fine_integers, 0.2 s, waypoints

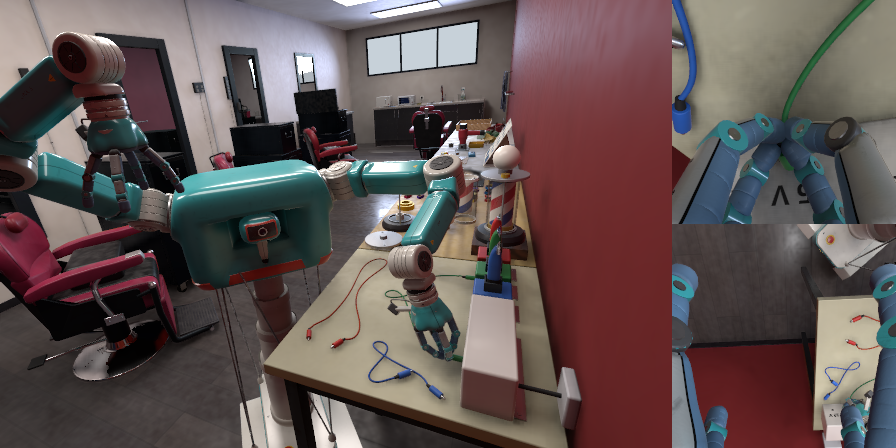R 366 -205 438, 0 0 -100, 0 100 0, 126, tips 0 -73 123, 72 0 123, 0 72 123, -72 0 123. L 537 315 37, 28 21 -94, -95 20 -24, 7, tips 0 9 123, 7 0 122, 0 -12 123, -7 0 121. Base. Camera 1017 -28 574, -90 25 -37, 30 95 -9
36551,-20478,43842,21,-31373,28,12610,0,-7255,12322,7236,0,12328,0,7237,12328,-7237,0,12328,53719,31514,3699,-17881,21298,-255,750,0,869,12255,693,0,12214,0,-1221,12262,-679,0,12077,0,0,0

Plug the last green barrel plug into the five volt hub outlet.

36528,-20499,43841,21,-31377,24,12610,0,-7253,12323,7235,0,12329,0,7235,12329,-7235,0,12329,53575,31329,3751,-17883,21320,-254,0,0,574,12055,248,0,11914,0,-630,11966,-569,0,11932,9,3,0
